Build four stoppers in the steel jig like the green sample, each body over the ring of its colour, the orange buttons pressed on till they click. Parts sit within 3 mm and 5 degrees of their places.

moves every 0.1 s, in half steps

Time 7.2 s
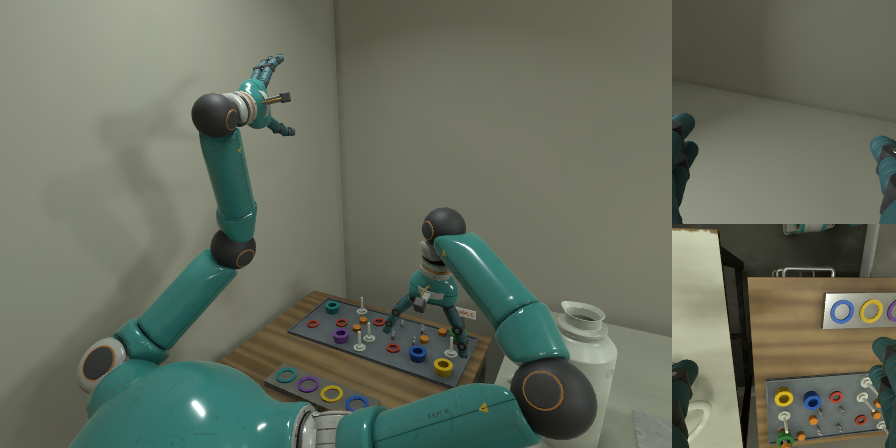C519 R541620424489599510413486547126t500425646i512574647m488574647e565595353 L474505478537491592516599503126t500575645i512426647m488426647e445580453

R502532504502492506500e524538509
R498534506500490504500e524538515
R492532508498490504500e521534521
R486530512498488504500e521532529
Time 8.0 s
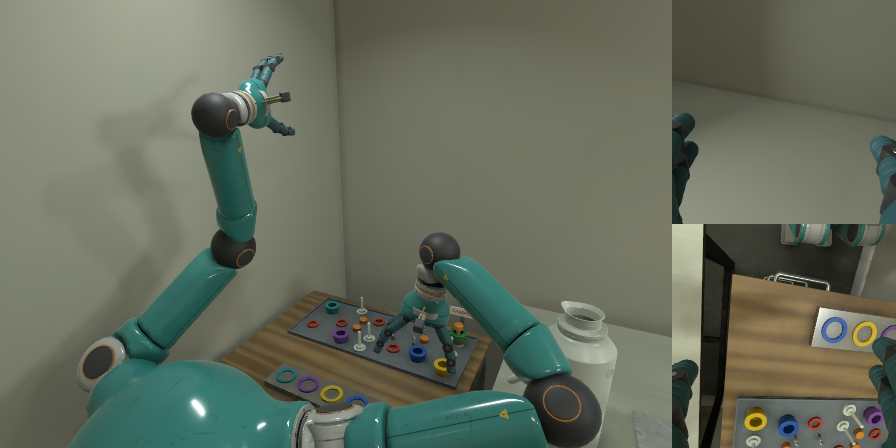C519 R536633429483598506407482531126t500425646i512574647m488574647e574608364 L474505478537491592516599503126t500575645i512426647m488426647e445580453

R472518513498482494500e507506540
R472516513498482494500e505502538
R474514511498482492500e501494536
R476510509498484492500e499492534
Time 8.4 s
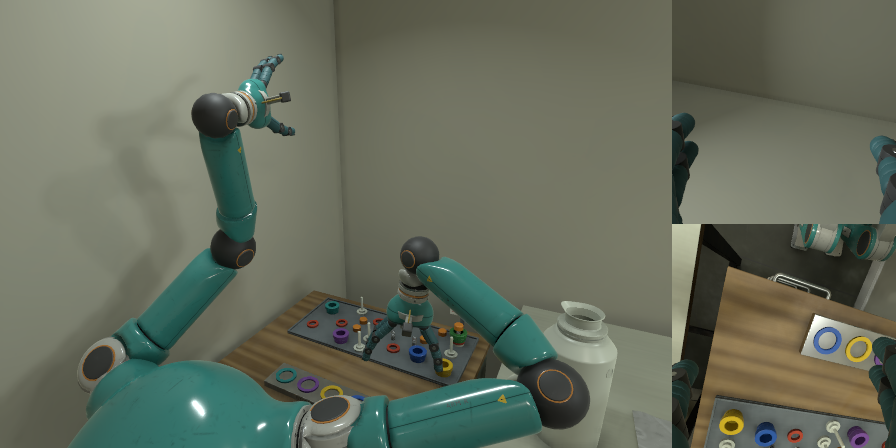C519 R530636431488599503402488518126t500425646i512574647m488574647e575608373 L474505478537491592516599503126t500575645i512426647m488426647e445580453

R478508507498486492500e497490532
R480508505498488492500e497490528
R482506503500488490500e495488526
R486504504500490492500e495488520
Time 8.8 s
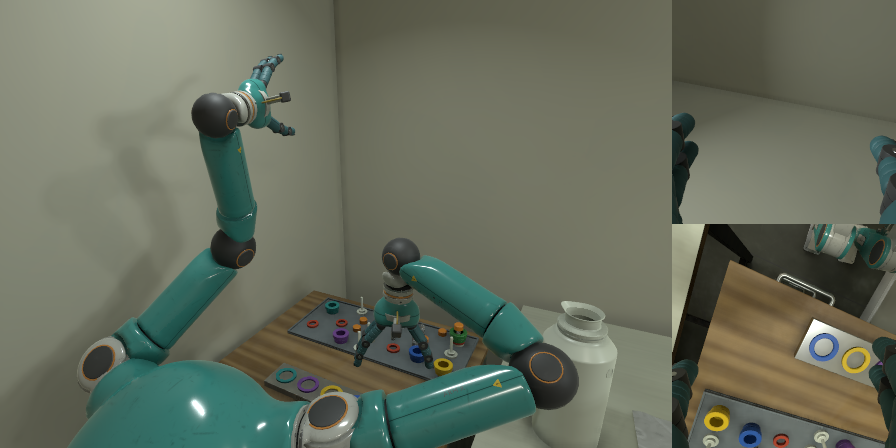C519 R526638433495600501401494509126t500425646i512574647m488574647e575606379 L474505478537491592516599503126t500575645i512426647m488426647e445580453

R488504504500492492500e496488516
R490502502498494494500e496488514
R494502500498496496500
R496500500500496498500
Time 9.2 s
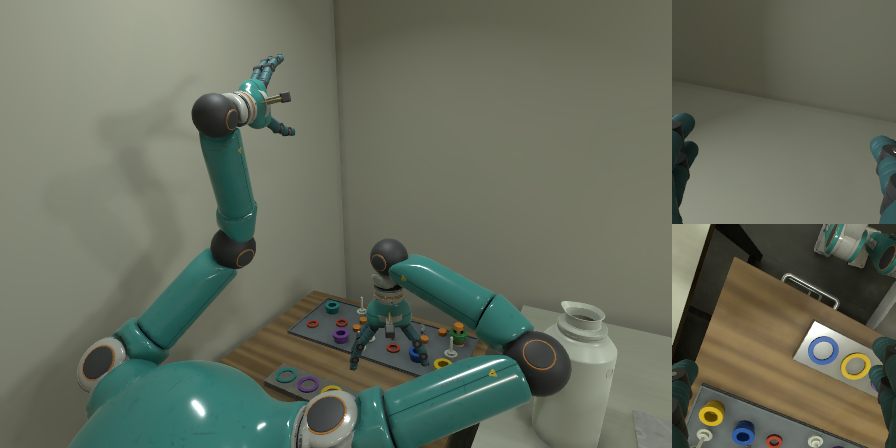C519 R524638433499600500400499504126t500425646i512574647m488574647e574603382 L474505478537491592516599503126t500575645i512426647m488426647e445580453

hold
hold
hold
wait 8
R508500510500490498500t500501500i500499500m500499500
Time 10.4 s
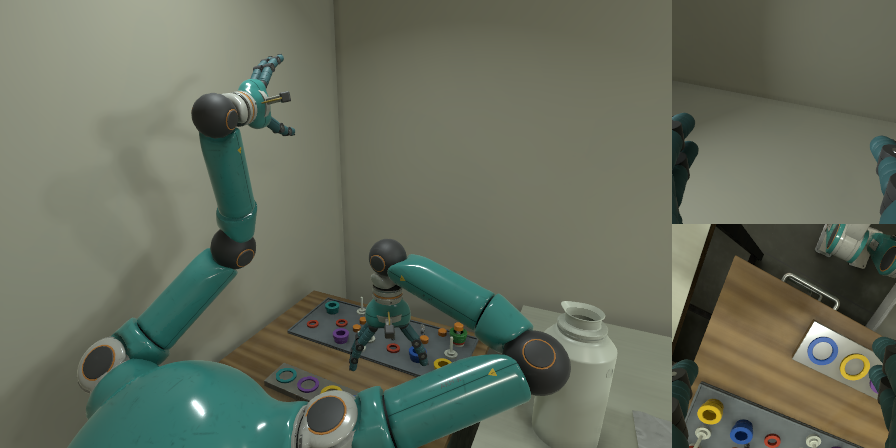C519 R524638433500600500400500502126t500425646i512574647m488574647e574603382 L474505478537491592516599503126t500575645i512426647m488426647e445580453

R517500523500480498500t500510500i500490500m500490500
R527504535500474500500t500512500i500488500m500488500
R533508539500470500500t500511500i500489500m500489500
R537512543500468500500t500508499i500490499m500490499
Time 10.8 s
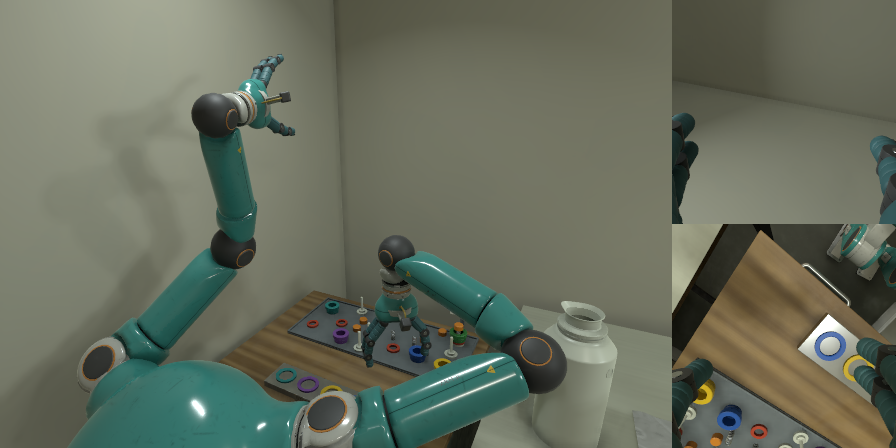C519 R530639441500600500402500481106t500438646i512561647m488561647e574605385 L474505478537491592516599503126t500575645i512426647m488426647e445580453

R537514545500468500500t500506500i500489500m500489500
R535518545500466500500t500506500i500489500m500489500
R535518545500466500500t500506500i500488500m500488500
R537518545500468500500t500507500i500489496m500489496e497504518
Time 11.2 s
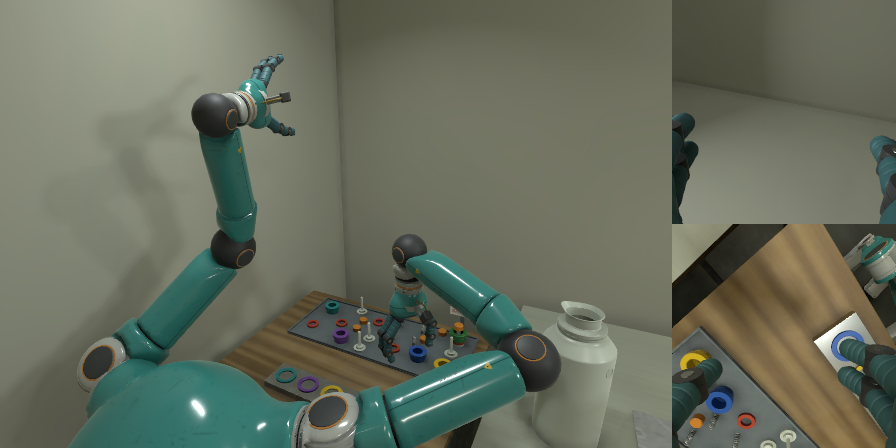C519 R538643450499600499409499458085t500445646i512547647m488547647e574608389 L474505478537491592516599503126t500575645i512426647m488426647e445580453

R537518545500468498500t500508500i500489492m500489492
R535518545502468498500t500508500i500487485m500487485
R535520545502466500500t500509497i500489487m500489487
R537520543502466500500t500509493i500496493m500496493
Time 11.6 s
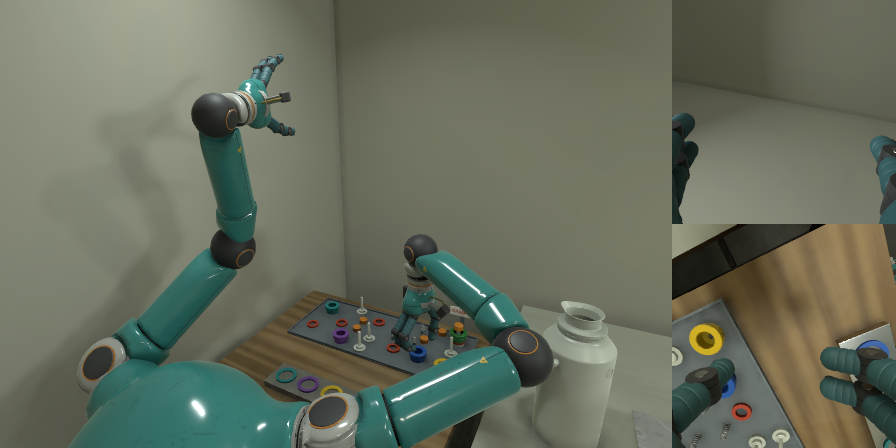C519 R546647460500600500422499437059t500455644i512531632m488531632e574609393 L474505478537491592516599503126t500575645i512426647m488426647e445580453

R537518543500468500500t500509490i500498497m500498497
R535518543500468498500t500511487
R535520545500466498500t500514494i500496498m500496498
R537522545502466500500t500499501i500499500m500499500
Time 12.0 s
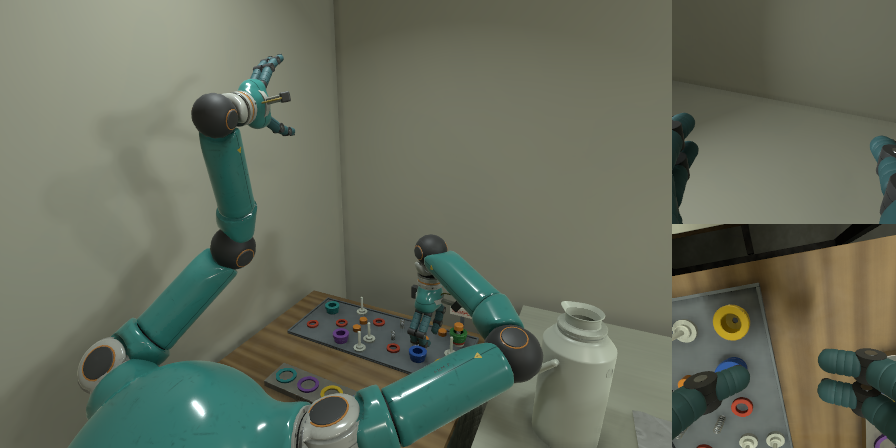C519 R554651470500600499440499420043t500470633i512530630m488530630e573612400 L474505478537491592516599503126t500575645i512426647m488426647e445580453

R535520543502468500500t500498499
R535520543500468500500t500499495i500501500m500501500
R535520545500468498500t500506497i500496499m500496499
R535522545500468498500t500514496i500489496m500489496
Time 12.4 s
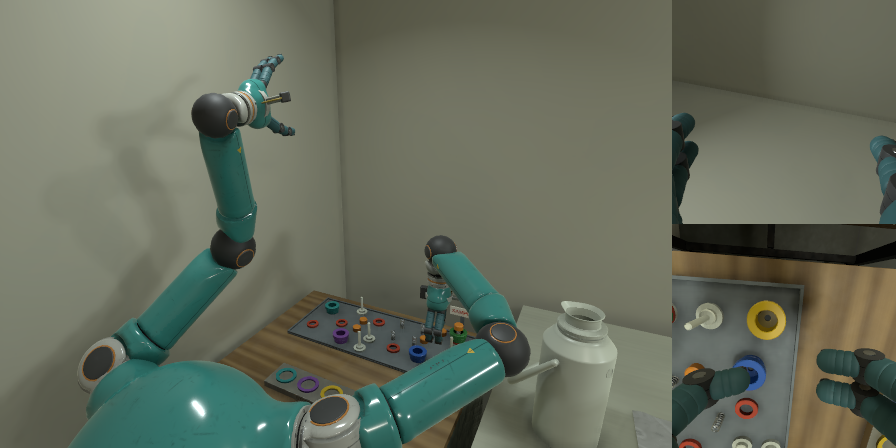C519 R562656479500600499461499408041t500470631i512528630m488528630e571615407 L474505478537491592516599503126t500575645i512426647m488426647e445580453

R535522543502468500500t500499500i500501500m500501500
R537522543502466500500t500496499
R535522543502466498500
R535524543500468498500
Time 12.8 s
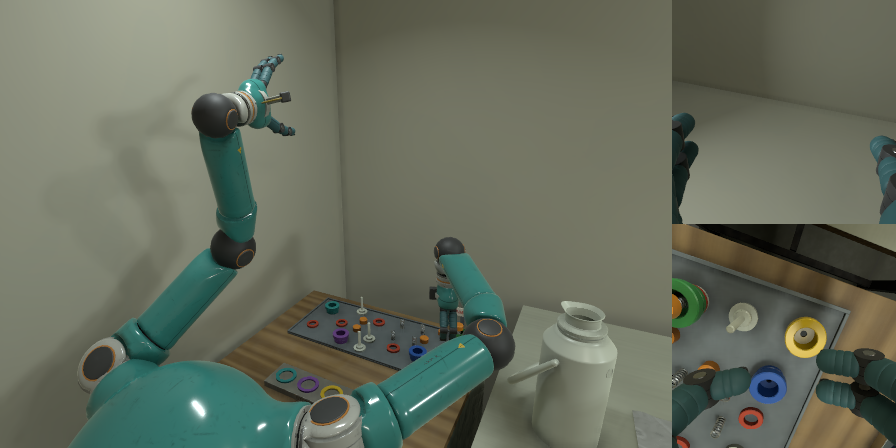C519 R569660487500600500481500402043t500469630i512529630m488529630e568618414 L474505478537491592516599503126t500575645i512426647m488426647e445580453

R535524543500468500500
R535524543500466500500
R531522539502468498500
R523520529502472498500
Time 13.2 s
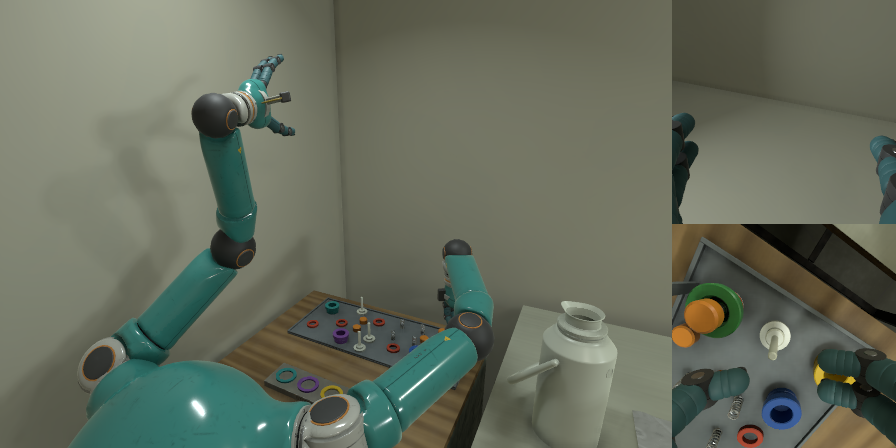C519 R576666497500600500508500400045t500468630i512530630m488530630e562620424 L474505478537491592516599503126t500575645i512426647m488426647e445580453

R515516518500476500500
R508510510500486500500
hold
hold
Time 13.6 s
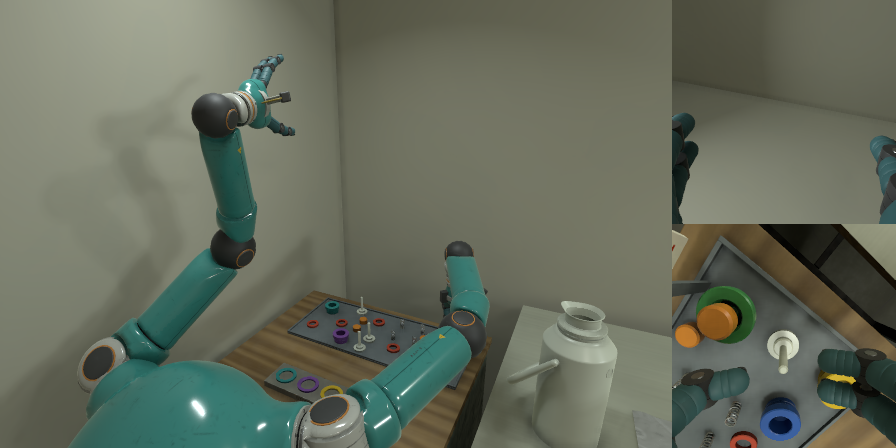C519 R578668498500600500516500401045t500468630i512530630m488530630e560621427 L474505478537491592516599503126t500575645i512426647m488426647e445580453

hold
R492524498
R486546498
R490556498
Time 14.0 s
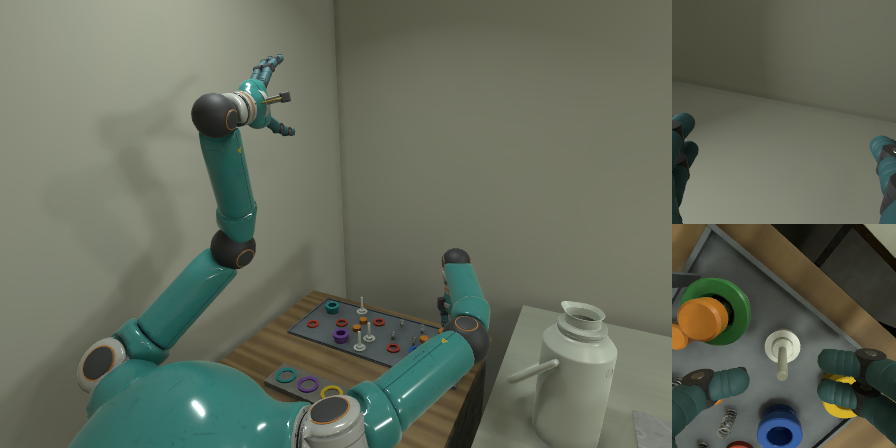C519 R576672498500600500516500401045t500468630i512530630m488530630e561624426 L474505478537491592516599503126t500575645i512426647m488426647e445580453

R496556498502498500500
R500556500
R500550500
R498538500
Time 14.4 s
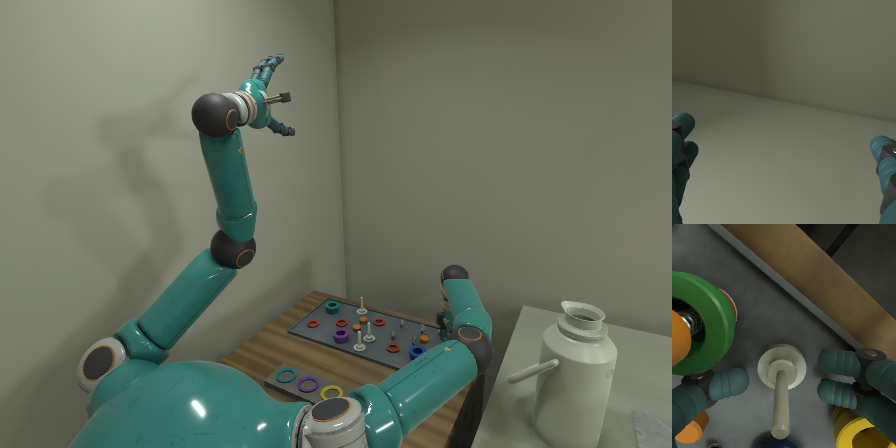C519 R576685498500600500517500401045t500468630i512530630m488530630e563629424 L474505478537491592516599503126t500575645i512426647m488426647e445580453

R500524500
hold
R500502500
Ri500499500m500499500
Rt500503500i500497499m500497499
Rt500505499i500495499m500495499
Rt500506498i500494499m500494499
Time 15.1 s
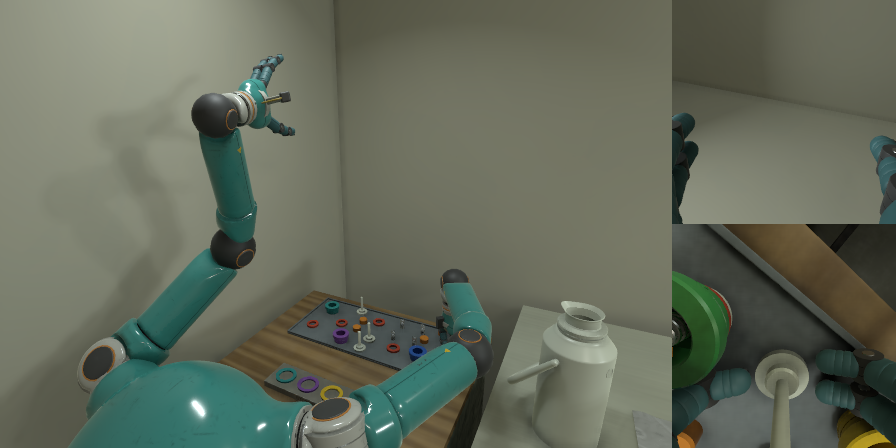C519 R576687498500600500517500401042t500469629i512529630m488529630e563630424 L474505478537491592516599503126t500575645i512426647m488426647e445580453

R500500500
Rt500502499i500497500m500497500
Rt500501500i500498500
Rt500502502i500497502m500497502
R500500500t500503502i500496502m500497502
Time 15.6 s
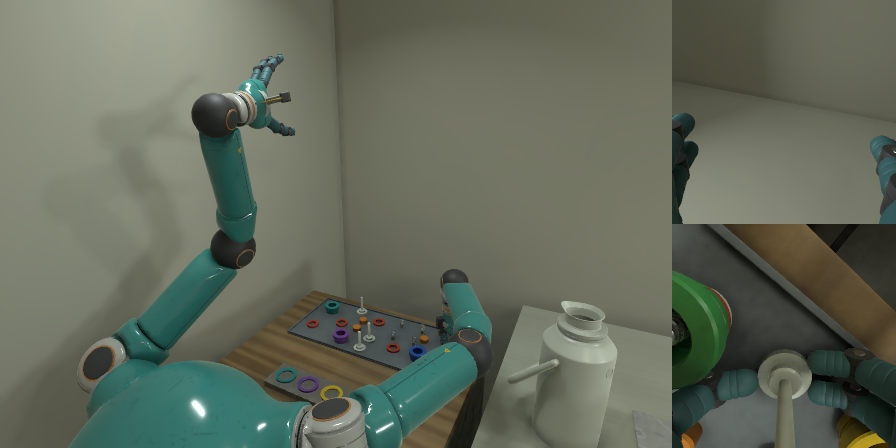C519 R576687498500600500517500401031t500475628i512523630m488523630e563630424 L474505478537491592516599503126t500575645i512426647m488426647e445580453

Rt500501501i500496501m500496501
Ri500500499m500500499
Rt500502498i500499498m500499498
R502504500m500499499
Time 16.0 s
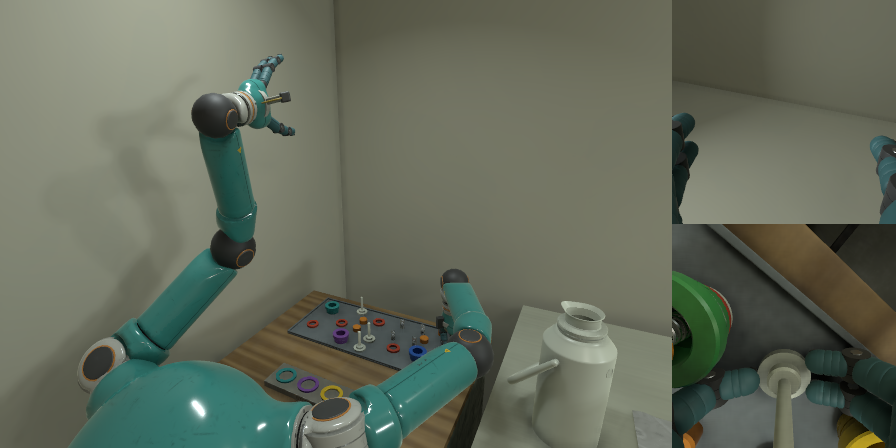C519 R576687498500600500517500401029t500475629i512522630m488522630e563630424 L474505478537491592516599503126t500575645i512426647m488426647e445580453

Rt500504499i500497499m500497499
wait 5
R500500500
R500498500
R500498500
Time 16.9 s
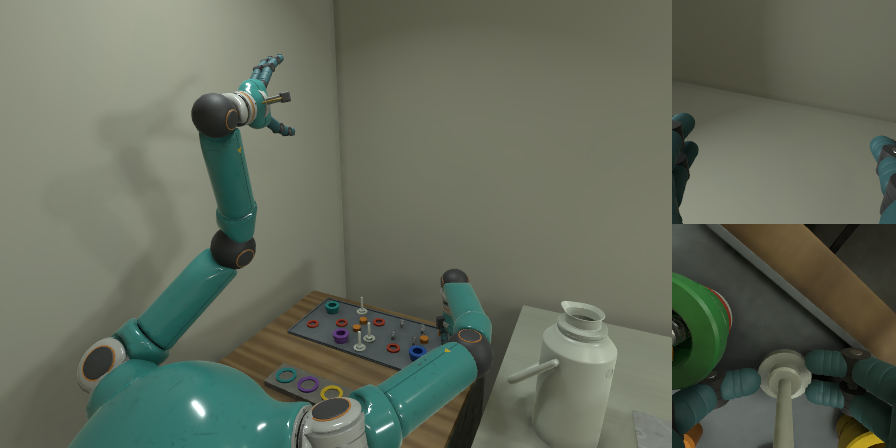C519 R576687498501600500517500401029t500476629i512522630m488522630e563630424 L474505478537491592516599503126t500575645i512426647m488426647e445580453

R500496500
hold
R500496500
R500498500
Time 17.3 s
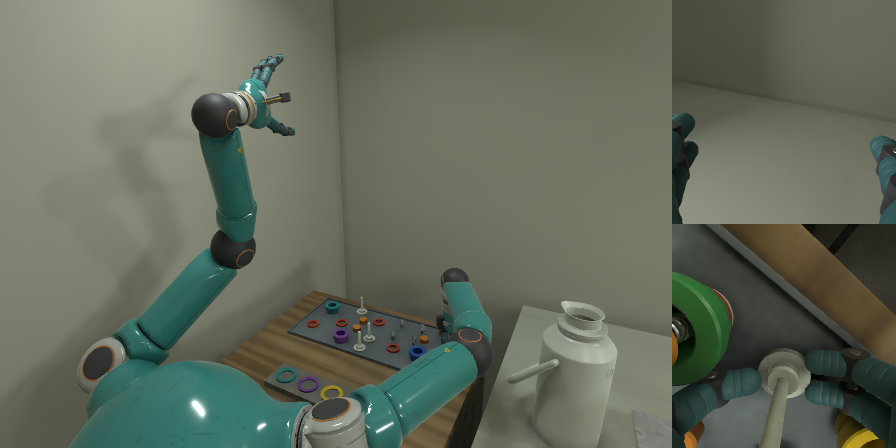C519 R576686498500600500517500401028t500476629i512521630m488521630e563630424 L474505478537491592516599503126t500575645i512426647m488426647e445580453

R500498500
hold
hold
R500494500
R500486500
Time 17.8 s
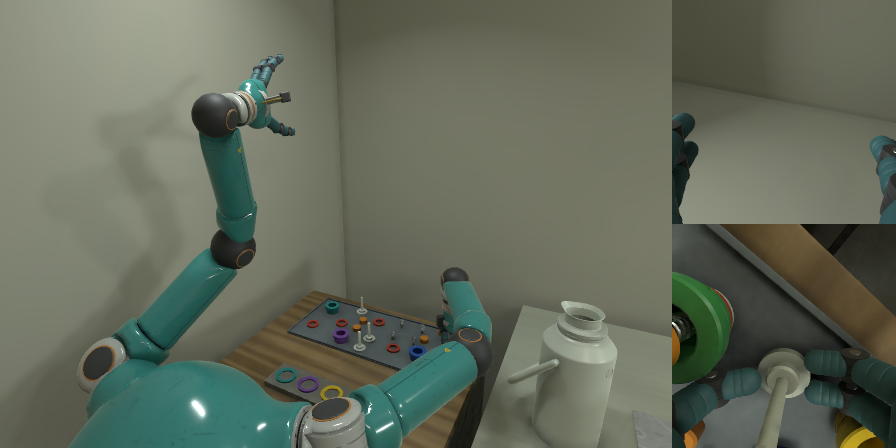C519 R576686498500600500517500401028t500476629i512521630m488521630e563630424 L474505478537491592516599503126t500575645i512426647m488426647e445580453

R498468500
R492454496
R465456475500494502500
R435470452498488502500
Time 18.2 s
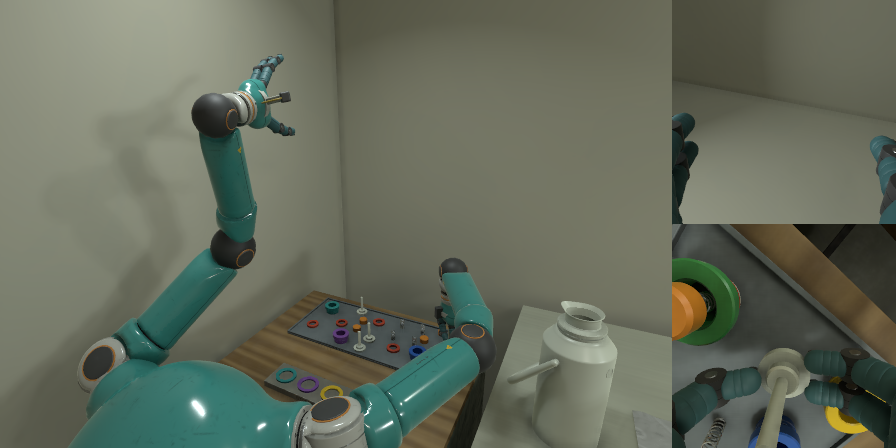C519 R573677496500600501519501402028t500476629i512521630m488521630e564626422 L474505479537491592516599503126t500575645i512426647m488426647e445580453

R420482440498482500500
R414488437500480500500
R412490437500478502500
R412492435498478502500
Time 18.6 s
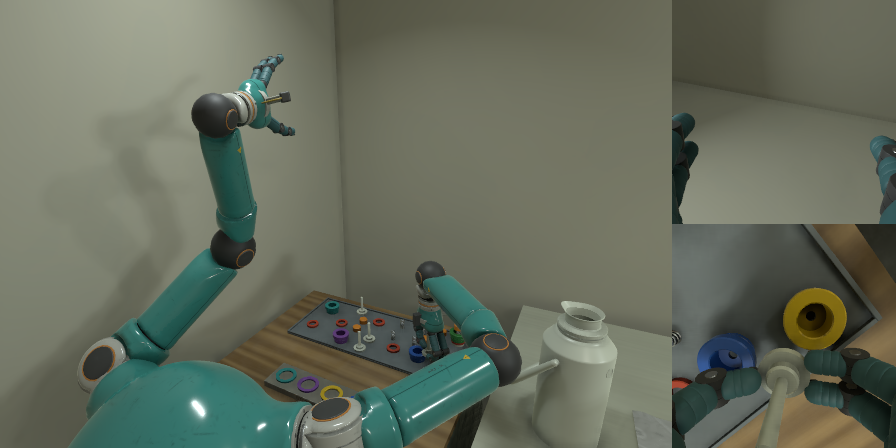C519 R557674485501600501531501405028t500476629i512521630m488521630e571624410 L474505478537491592516599503126t500575645i512426647m488426647e445580453

R412494435498478502500
R412494435498478502500
R414496437498478502500e504486486
R412496437498478502500
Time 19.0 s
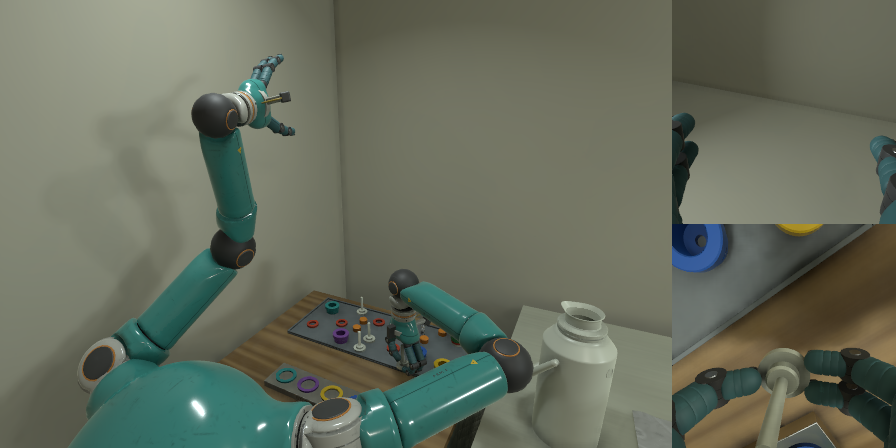C519 R536673470500600500548500412028t500476629i512521630m488521630e573622405 L474505478537491592516599503126t500575645i512426647m488426647e445580453

R412498435500478502500
R414500439500478502500
R418500442498478500500
R422502446498478500500
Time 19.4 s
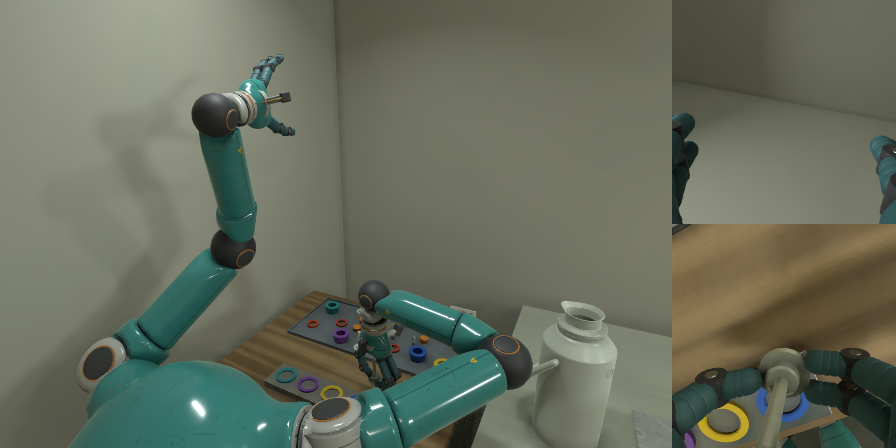C519 R517672457501600500561500421028t500476629i512521630m488521630e572621407 L474505478537491592516599503126t500575645i512426647m488426647e445580453

R437506454498480502500
R457508469500484502500t500503498i500498500m500499500
R478506485
hold
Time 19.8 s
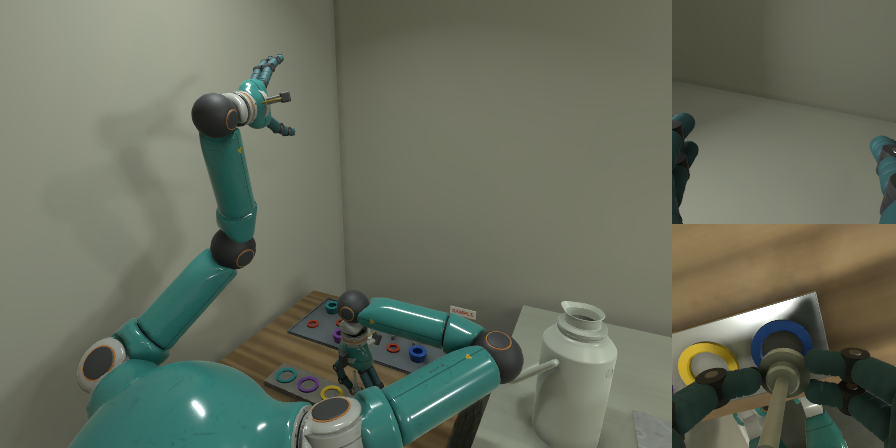C519 R507674450500600501570500429028t500476629i512521630m488521630e570622411 L474505478537491592516599503126t500575645i512426647m488426647e445580453

R500500500498500502500
hold
hold
R500512504
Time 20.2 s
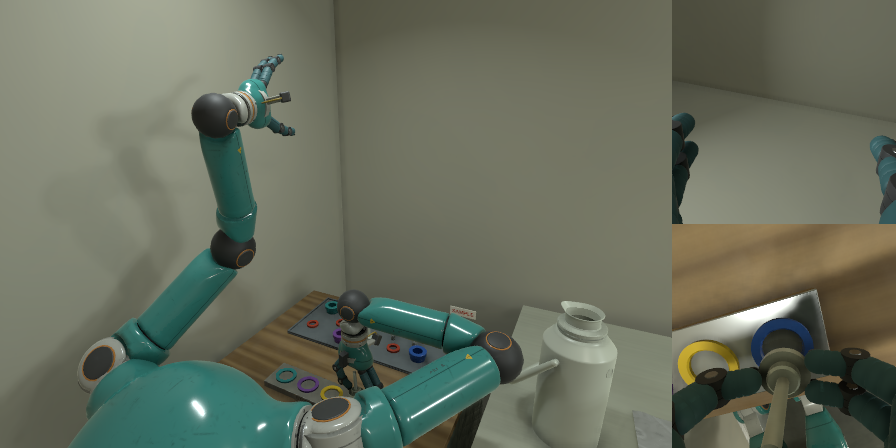C519 R507674450500600500570500429028t500476629i512522631m488521630e570622410 L474505478537491592516599503126t500575645i512426647m488426647e445580453

R502526506
R502532504
R500528502502498500500e500508500
R498524500e500506500
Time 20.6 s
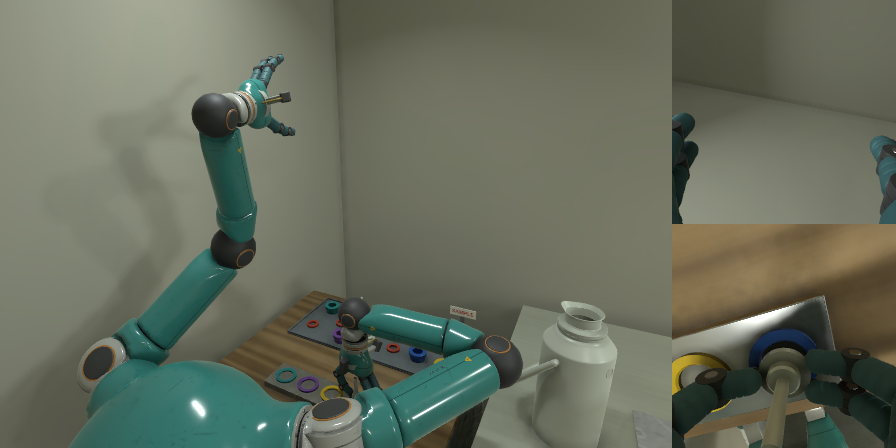C519 R507679451500600500570500429028t500476629i512521631m488522630e570625411 L474505478537491592516599503126t500575645i512426647m488426647e445580453

R500518500e500508500
R500512498e500506500
hold
hold
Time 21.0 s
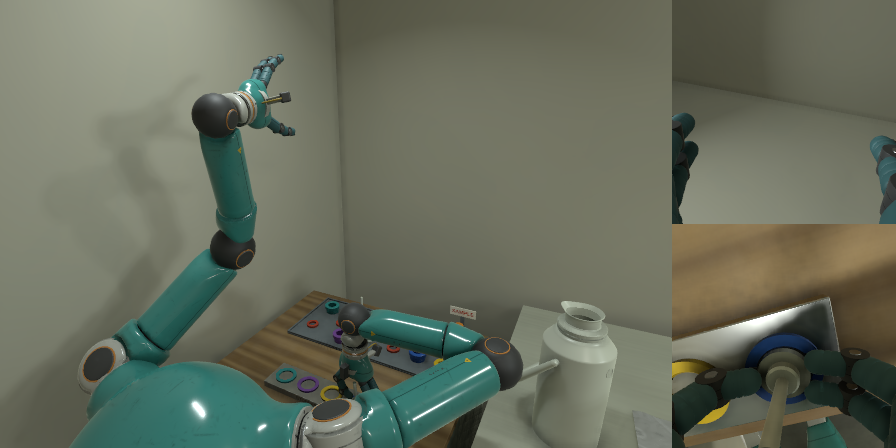C519 R507682451500600500571500429028t500476629i512521630m488521630e571626411 L474505478537491592516599503126t500575645i512426647m488426647e445580452

hold
Rt500502499i500499500
Rt500499500i500499500m500499500
Rt500498500i500502500m500502500
Rt500497500i500503500m500503500
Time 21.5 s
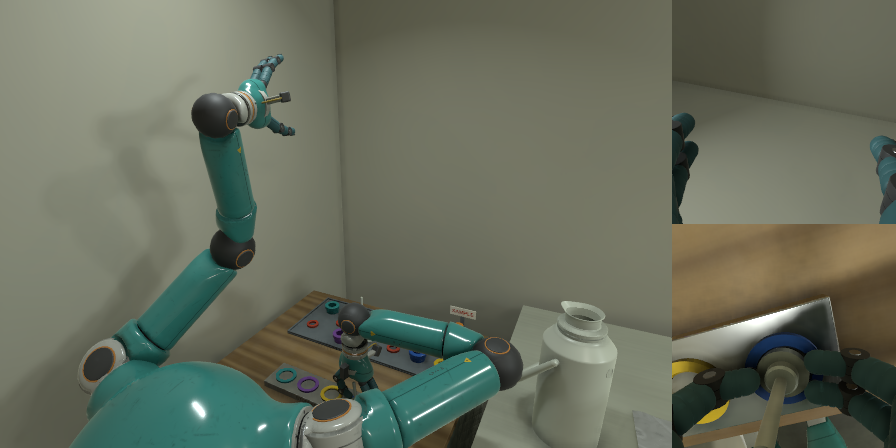C519 R507682451500600500571500429029t500475629i512521630m488521630e571626411 L474505478537491592516599503126t500575645i512426647m488426647e445580452

Rt500496500i500505500m500505500
Rt500495500i500507500m500507500
Ri500507501m500507501
Ri500506501m500506501
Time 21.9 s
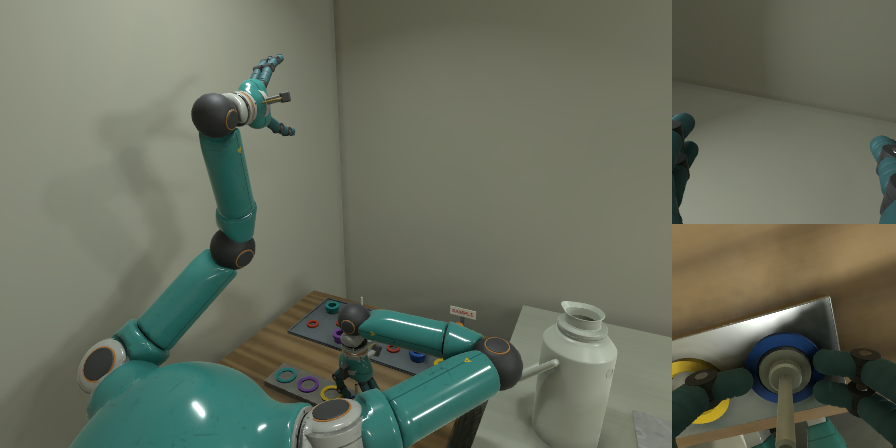C519 R507682451500600500571500429040t500470629i512528630m488528630e571626411 L474505478537491592516599503126t500575645i512426647m488426647e445580452

Rt500500501i500505501
Ri500504501m500504501
Rm500503501
hold
R500492500i500501502
R500476500i500502501
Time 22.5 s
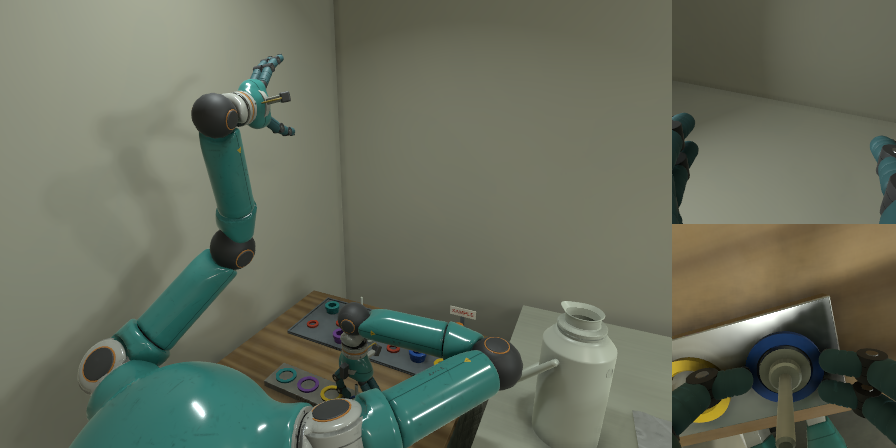C519 R507682451500600500571500429044t500470630i512531631m488531631e571626411 L474505478537491592516599503126t500575645i512426647m488426647e445580452

R500458500t500503499i500498500m500498500
R502446500i500496498m500496499
R502452500t500500499i500501500m500499500
R502472500t500498500i500498500m500499500
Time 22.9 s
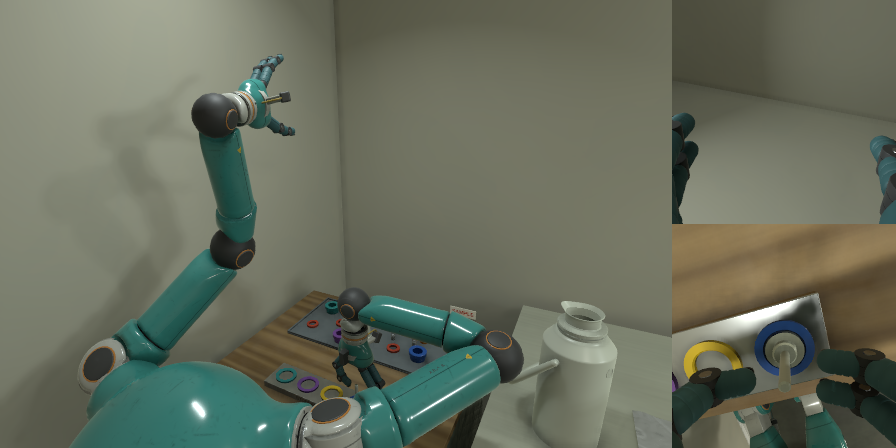C519 R507672450500600501571501429039t500473629i512529630m488529630e570621410 L474505478537491592516599503126t500575645i512426647m488426647e445580452

R500486500
Ri500498500m500499500
hold
hold
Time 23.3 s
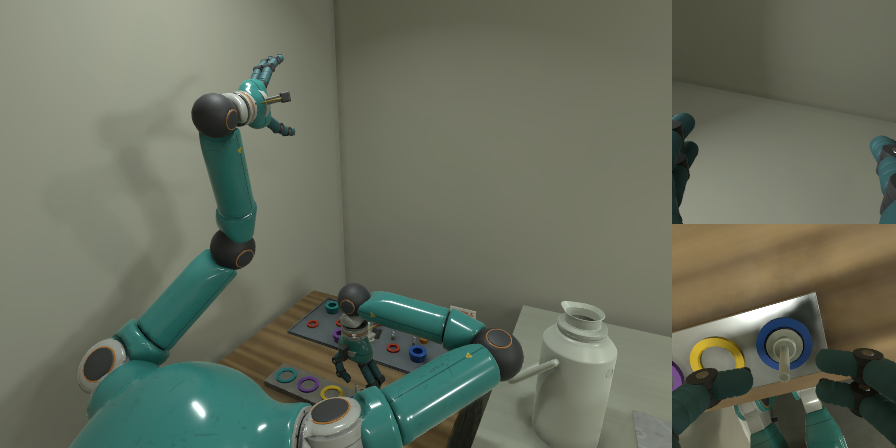C519 R507670450499600500571501429041t500471629i512529631m488529630e570620410 L474505478537491592516599503126t500575645i512426647m488426647e445580452

R502484514500492498500t500498500i500502500m500502500
R503470532500484498500
R504468560500476500500e481490531
R506478582500472500500e475498543
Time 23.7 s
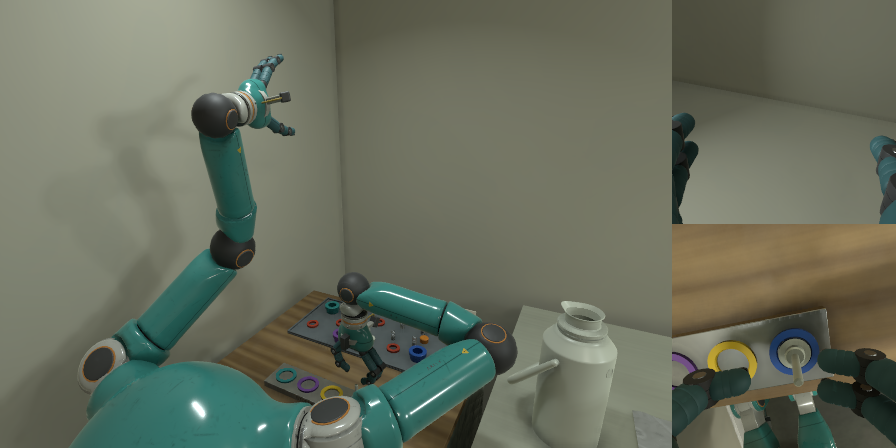C519 R508666455500600500576500435044t500469629i512530631m488530630e568619414 L474505478537491592516599503126t500575645i512426647m488426647e445580453

R505488594500472500500e468502551
R507498598500472500500
R507502600500472500500
R507506600502470498500
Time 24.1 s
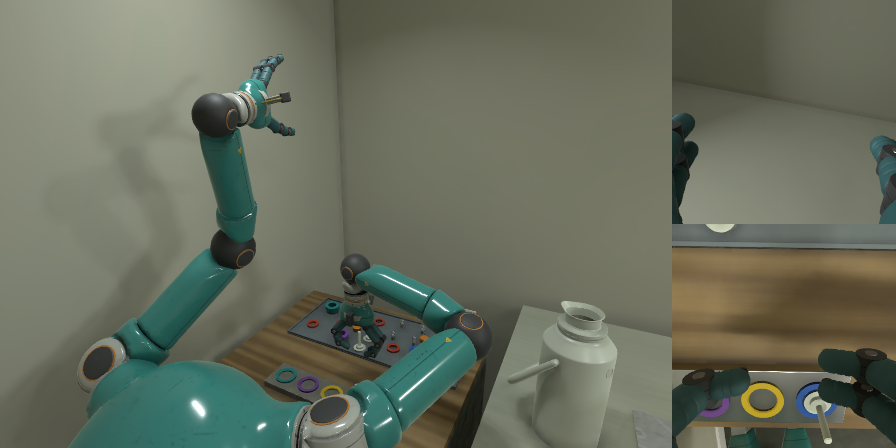C519 R510664478500600499589500455045t500469629i512530631m488531630e560621426 L474505478537491592516599503126t500575645i512426647m488426647e445580453

R507508600502470498500
R507510600502472500500
R507516596502472500500
R507518586502472500500
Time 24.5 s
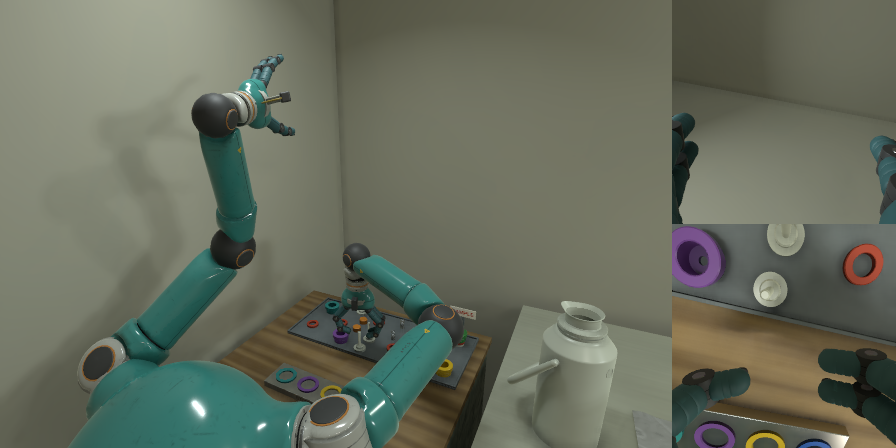C519 R511666499500600499597500475045t500469629i512530631m488531630e550623437 L474505478537491592516599503126t500575645i512426647m488426647e445580453

R506518568502474498500
R505518548502480498500
R501512524502488500500
hold
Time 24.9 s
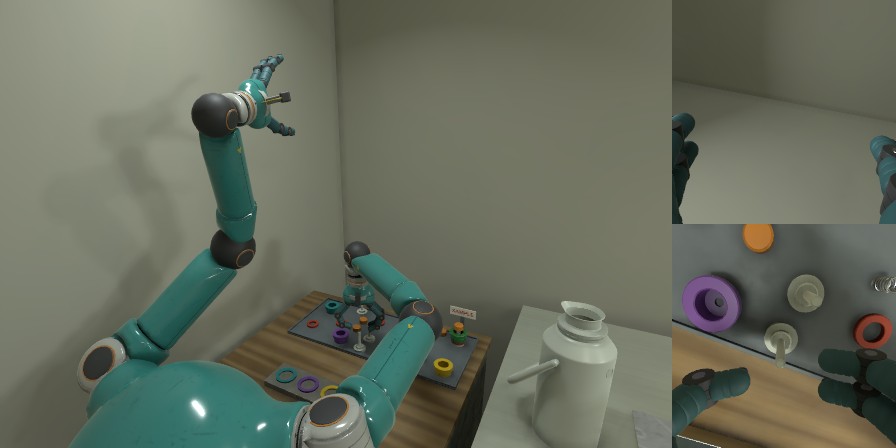C519 R512669510500600499599499489045t500469629i512530631m488531630e542624443 L474505478537491592516599503126t500575645i512426647m488426647e445580453

hold
R500500500
R500504502
R498520502
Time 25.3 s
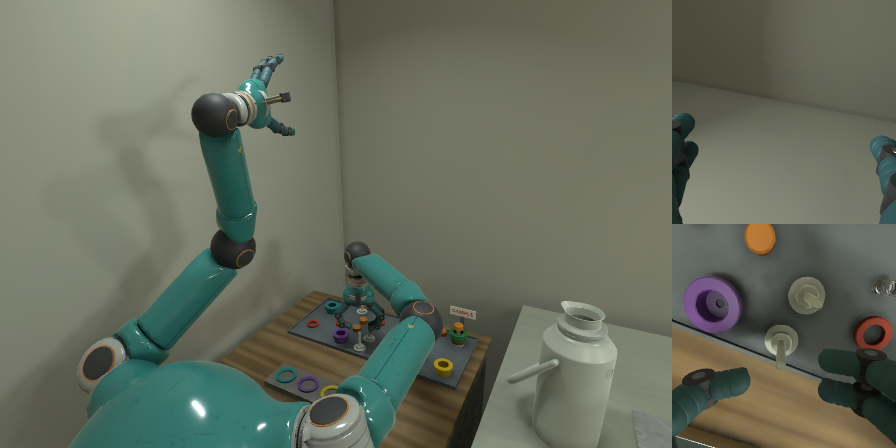C519 R512670510500600499600500490045t500469629i512530631m488531630e542624443 L474505478537491592516599503126t500575645i512426647m488426647e445580453

R498538500502500500500
R498548500
R500550500
R498552500
